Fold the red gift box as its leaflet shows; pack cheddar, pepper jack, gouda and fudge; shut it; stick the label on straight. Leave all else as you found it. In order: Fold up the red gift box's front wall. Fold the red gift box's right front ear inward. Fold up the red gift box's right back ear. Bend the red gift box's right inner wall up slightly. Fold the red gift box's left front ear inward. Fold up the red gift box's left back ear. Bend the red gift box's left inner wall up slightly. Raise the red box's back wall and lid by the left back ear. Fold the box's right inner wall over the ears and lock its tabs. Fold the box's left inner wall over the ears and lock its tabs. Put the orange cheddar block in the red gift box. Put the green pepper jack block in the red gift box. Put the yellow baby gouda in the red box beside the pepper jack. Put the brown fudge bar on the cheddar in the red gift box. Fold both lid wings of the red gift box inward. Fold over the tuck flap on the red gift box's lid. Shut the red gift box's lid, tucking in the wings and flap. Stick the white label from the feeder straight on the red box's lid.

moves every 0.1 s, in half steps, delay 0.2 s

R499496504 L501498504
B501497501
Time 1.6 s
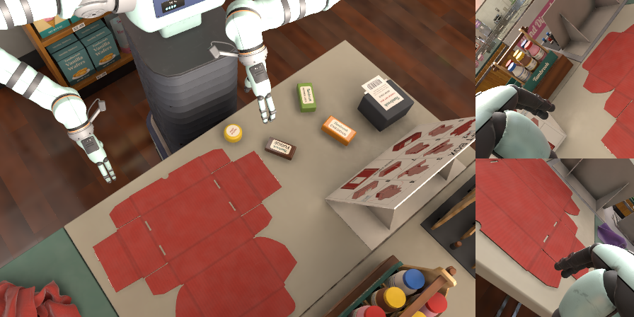C563 R414755373500600500549500413081t513490603i518589604m503590605e351662415 L518702389500600500451500587081t513510603i518411604m503410605e568663454

B504489502
R498496500 L498496500 B507478503
B510468505
B514458507
B517451508
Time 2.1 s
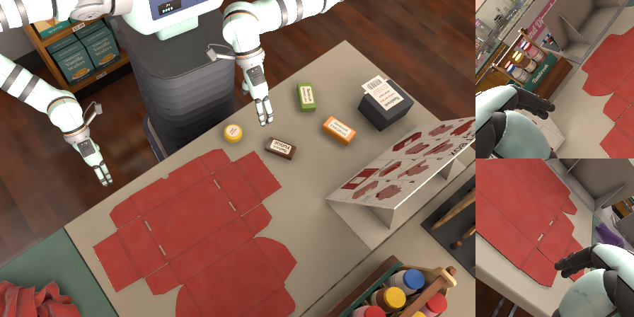C563 R411754368499600500549500413081t513490603i518589604m503590605e348662411 L515702386499600500451500587081t513510603i518411604m503410605e564663450

B518445509
B519441510
B520439511
B520439510
B519442509
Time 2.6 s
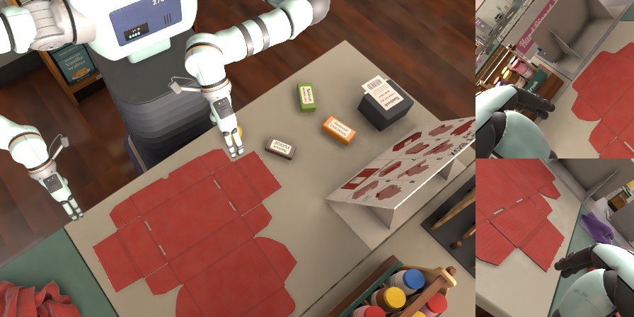C563 R394755343500600500552500415081t513490603i518589604m503590605e331662385 L497702364500600500448500585081t513510603i518411604m503410605e546663432

B518447509
B516453508
B513461506
B510471505
B506481504
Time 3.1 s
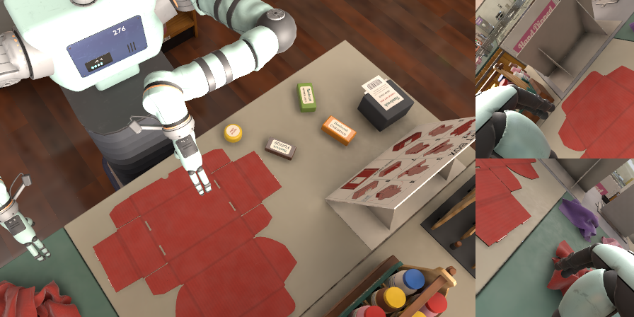C563 R378755317500600501555500416081t513490603i518589604m503590605e313662357 L480702341500600501445500583081t513510603i518411604m503410605e527663412

B502491501
hold
hold
hold
hold
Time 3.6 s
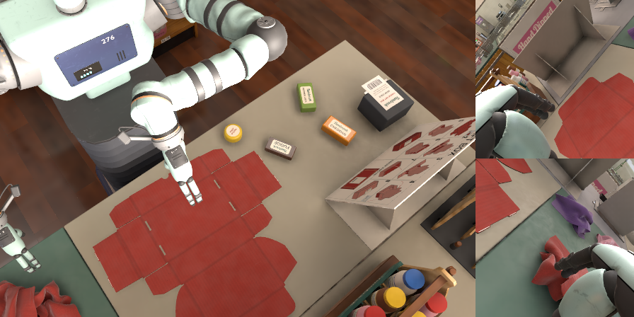C563 R375755312500600500556500417081t513490603i518589604m503590605e308662348 L477702337500600500444500583081t513510603i518411604m503410605e522663406

hold
hold
hold
hold
Rt503501501i500502499
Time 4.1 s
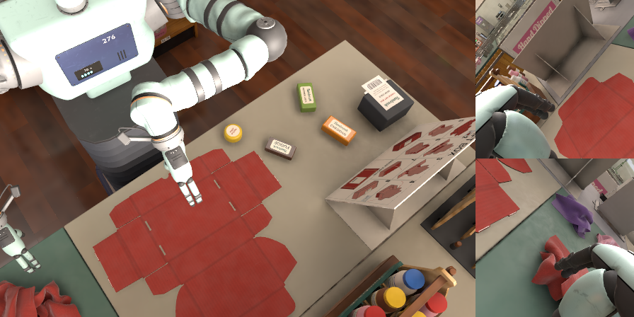C563 R374755311500600500556500417081t513490603i518589604m503590605e308662348 L476702337500600500444500583081t513510603i518411604m503410605e521663405

Rt526517502i501508496m500506499
Rt547543492i503521488m500515496
Rt547567476i504528481m500530488
Rt520578461i504525480m500529486
Rt492563464i502513488m500524485
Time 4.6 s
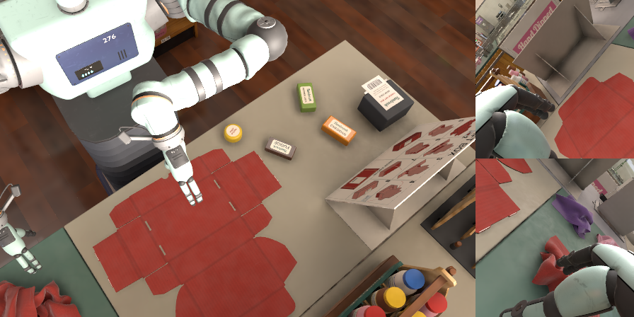C563 R375755312500600500556500417075t547512603i519600599m503599603e308662349 L477702337500600500444500583081t513510603i518411604m503410605e521663405

hold
Rt488512494i501503496m500503497
Rt495500504i501498502m500481513
Rt493492511i502491507m501435515
Rt486487513i502481513m501410484
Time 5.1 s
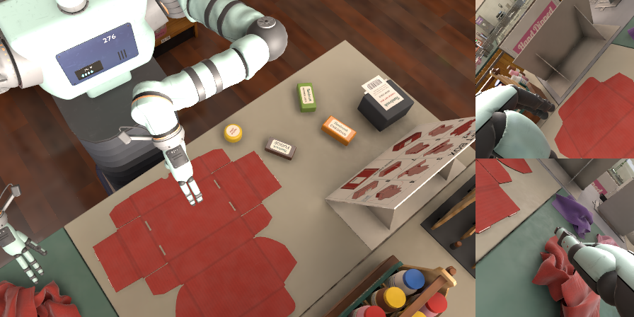C563 R375755312500600500556500417025t551584564i522616587m503627588e308662349 L477702337500600500444500583081t513510603i518411604m503410605e521663405

Rt479485511i502485510m501427454
Ri501489506m501465451
Rt490493501
Rt495498500i500498500m500500492
Rt499498500m500500497
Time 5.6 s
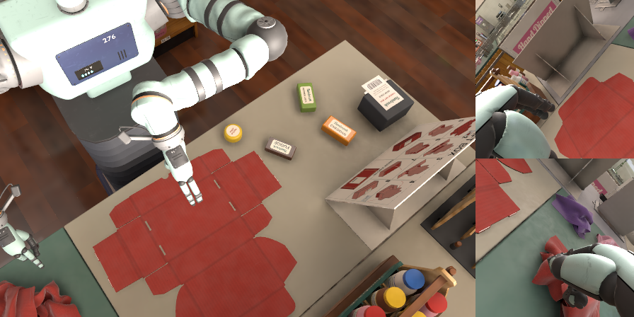C563 R375755312500600500556500417000t530569579i524594602m505533559e308662349 L477702337500600500444500583081t513510603i518411604m503410605e521663405

Ri500500499 Lt500501500i500499500
Ri501502499 Lt500505498i500494497m500497498
Rt500499500 Lt498512493i500486492m500490494
Lt499516489i500481487m500486491
Ri500503498 Lt500516488m500485490
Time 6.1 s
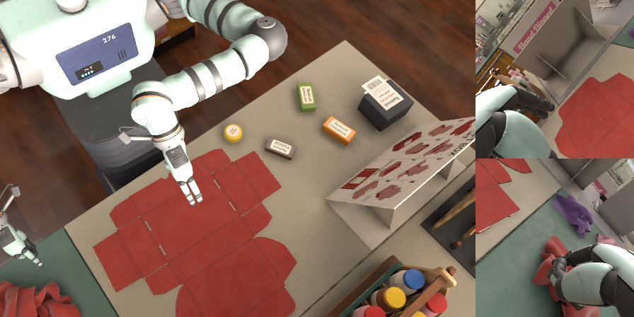C563 R375755312500600500556500417000t528566579i524589604m505533554e308662349 L477702337500600500444500583081t513513602i518410604m503409604e521663405

Lt500511491i500490491
Li500495495m500491494
Lt500502498m500495496
Lt501501499
R510498512500494498500 L499508504500508500500i500499499
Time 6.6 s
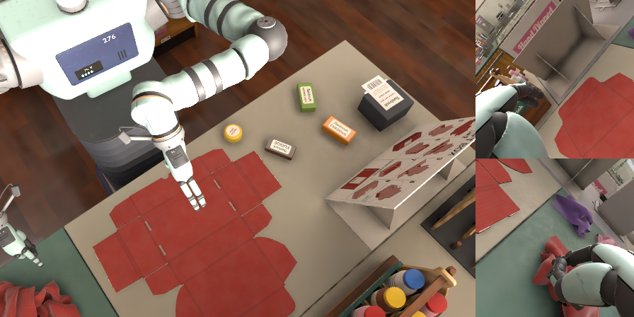C563 R375755312500600500556500417000t528566579i524589604m505533554e308662349 L477702337500600500444500583081t512531590i518391591m503391593e521663405

R532504531497480496500 L497530505500522500500
R553510543495470495500 L495546505500532500500
R560512548497468493500 L494550503498536500500
R562510549497466493500 L494550503498538500500
R560510550497466493500 L497550505500536500500
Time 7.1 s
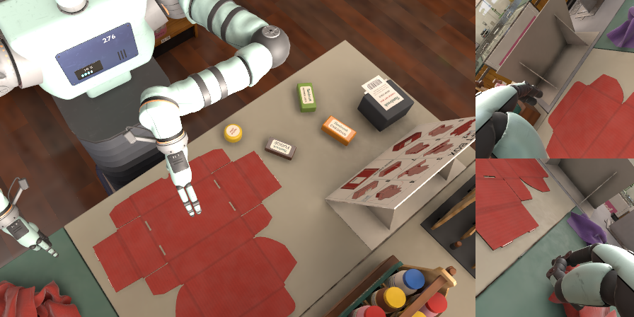C563 R383757318503600498568497427000t528566579i524589604m505533554e304673350 L476710337500600500460500592081t513531589i518390590m503389591e523670406

R560512550497466493500 L495552505500536500500
R560512548497466493500 L495552505498538502500
R558510548497468493500 L495550505498538502500
R558510548497468493500 L495550505500536500500
R560512546497466493500 L495550505500536500500
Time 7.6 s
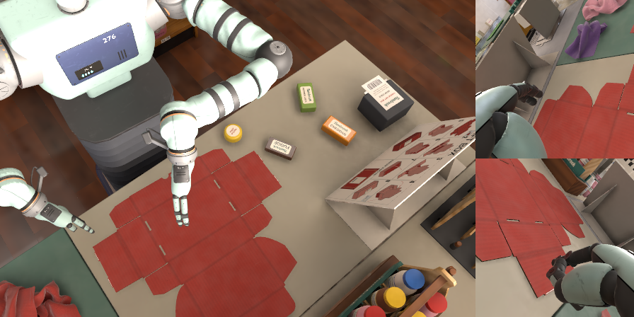C563 R400761331510599497588490453000t528566579i524589604m505533554e306692348 L474725338500600500496500600081t513531589i518390590m503389591e527687412

R560512546497466493500 L495550505498536500500
R558512548499468494500 L495550505498536500500
R558512548499468494500 L494550503500536500500
R550514552497472494500 L494550503500538502500
R540516562497478494500 L493552505498538502500
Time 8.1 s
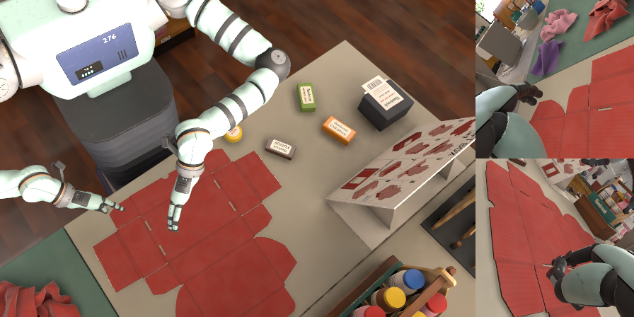C563 R417765344517599498597483483000t528566579i524589604m505533554e314706344 L472740338500600500530500595081t513531589i518390590m503389591e528699417

R525520571499484496500 L493550505498536500500
R511524579 L495548505500536500500
R503522573 L495550505500536500500
R500514553 L493550503498536500500
R500508533 L494552503498534500500
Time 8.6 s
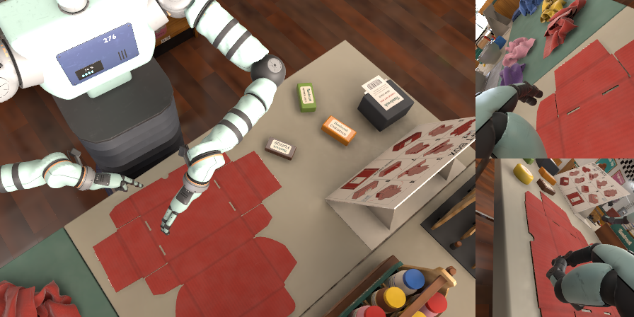C563 R425771362520598499598480498000t528566579i524589604m505533554e322721347 L471755339499600500562501579081t513531589i518390590m503389591e525707418

R501502514 L496556503500530498500
L496554503500522498500
R498498502 L498540502500512500500
L498526502
hold
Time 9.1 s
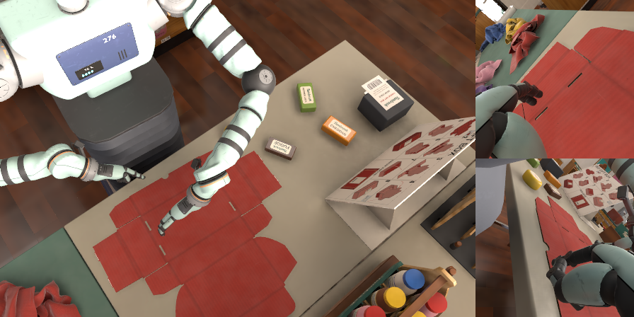C563 R425773368520598500598480498000t528566579i524589604m505533554e322727352 L469770339499600500580501559081t513531589i518390590m503389591e520715417

hold
hold
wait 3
R501496504 L501494504
hold
R500496502
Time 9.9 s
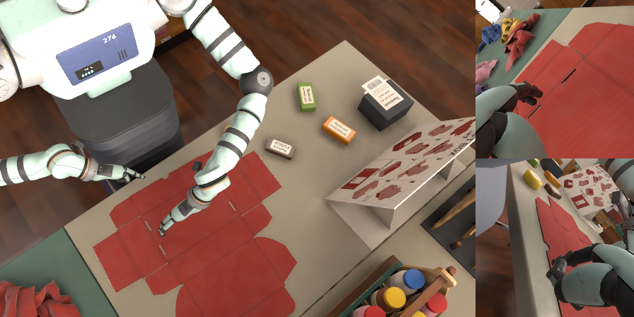C563 R425773368521598500598479498000t528566579i524589604m505533554e321727353 L469772339499600500581501559081t513531589i518390590m503389591e519717416

hold
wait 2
Re495516525
Re489538563
Re492550585
Re499552594
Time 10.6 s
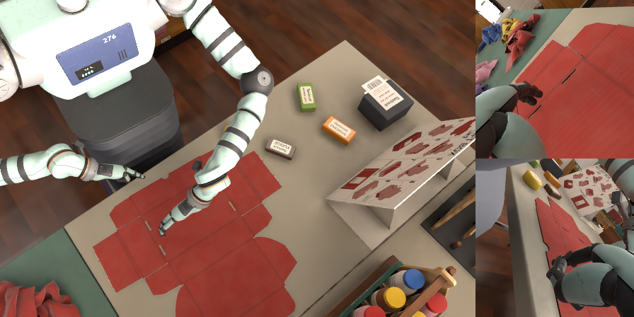C563 R425773368520598500598480498000t528566579i524589604m505533554e321729355 L469772339499600500581501559081t513531589i518390590m503389591e519717417

Re509552602
R500498502498500500500e521550610
Re531544610
Re524526571
hold
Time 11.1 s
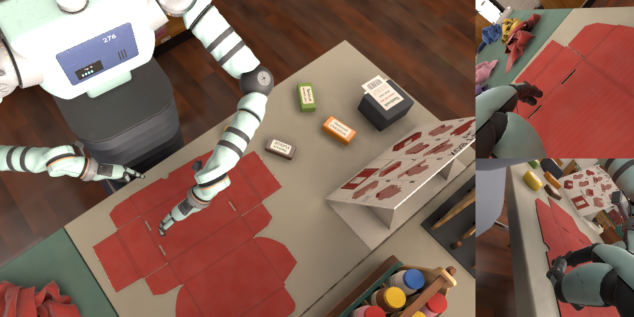C563 R425773368521598500598479498000t528566579i524589604m505533554e322742381 L469772339499600500581501559081t513531589i518390590m503389591e519717417

hold
L502512498
L503526495
L504528497
L502524498
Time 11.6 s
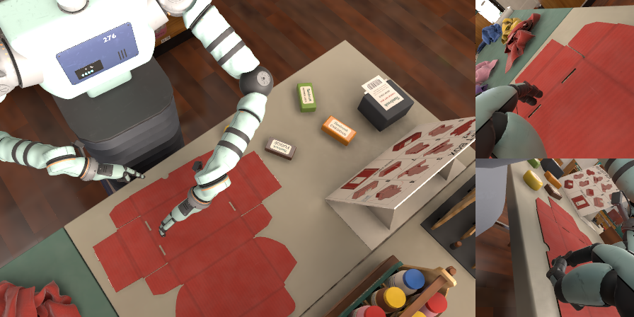C563 R425773368520598499598480498000t528566579i524589604m505533554e325745390 L470773339499600500581501559081t513531589i518390590m503389591e518717416

L500518500
L500514502
L500514502
L500518502
L500520502
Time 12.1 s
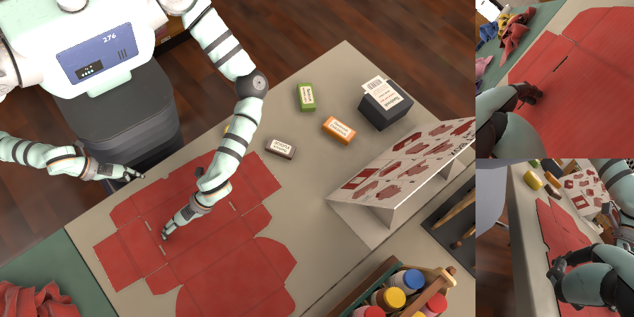C563 R425773368520598499598480498000t528566579i524589604m505533554e325745390 L470779338499600499581501559081t513532589i518390590m503389590e515720416

L500522502m500502502
Lm500502503
Lt500499501i500501501m500503504
hold
Lm499504505
R500502498
R501520494
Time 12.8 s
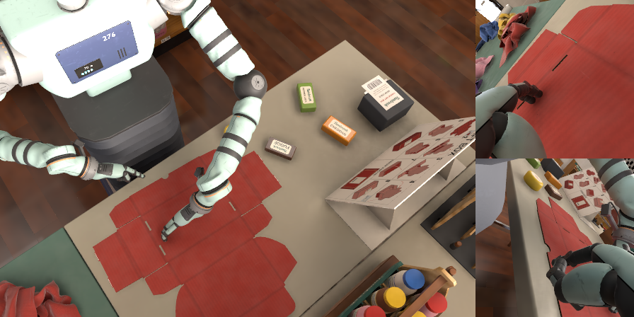C563 R425773369520598499598480498000t528566579i524589604m505533554e325745390 L470780338499600499581501559081t513532588i518389589m504388589e515721416

R504536491500498498500 Li500501501m499505505
R504534491e503504504 Lt500498502
R503520493
R506508491i501503498 L499522504i499501501
R509506484500500502500 L497522507m499506505
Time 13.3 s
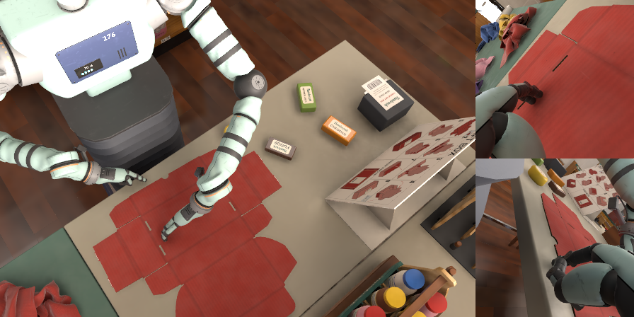C563 R425779367521598499598479499000t528566579i524590604m505533554e325746390 L470780338499600498581502559081t513532588i518390590m504388590e515721416

R511506482i500502498 L495522507t500498502
R509504484i499502498 L495522507i501502500m501507506
Ri498502498 Lt503498502m502507506
R501504496498502502500i497502497 Lm503507506
R501502496489502496500 Lt505498503i501500500
